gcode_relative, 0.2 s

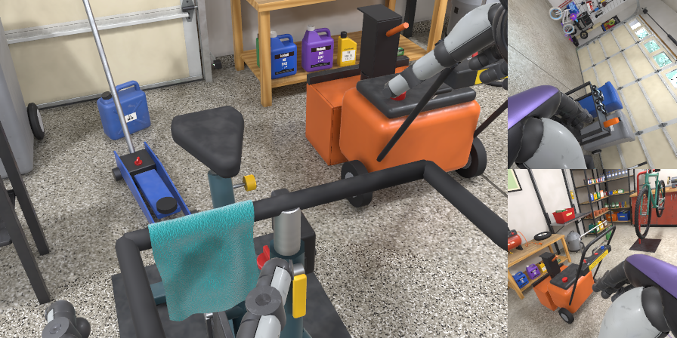R 572 -614 1082, 64 -32 -70, -45 -89 0, 168, tips 26 -18 216, 37 182 218, 7 183 219, -22 184 213, -49 181 180. L 697 -20 1092, 48 -87 6, -85 -46 25, 168, tips 26 19 216, 37 -182 218, 7 -183 219, -22 -184 213, -49 -181 180. Camera 485 202 1453, 38 -71 -59, -90 -44 -4

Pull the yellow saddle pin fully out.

T1 G91 G1 X-0.2 Y-0.1 Z-0.6
T1 M100 (thumb) 0.0 1.0 0.0
T1 M100 (index) 0.0 -1.0 0.0
T1 M100 (middle) 0.0 -1.0 0.0
T1 M100 (ring) 0.0 -1.0 0.0
T1 M100 (little) 0.0 -1.0 0.0
T2 G91 G1 X-0.2 Y0.0 Z-0.5
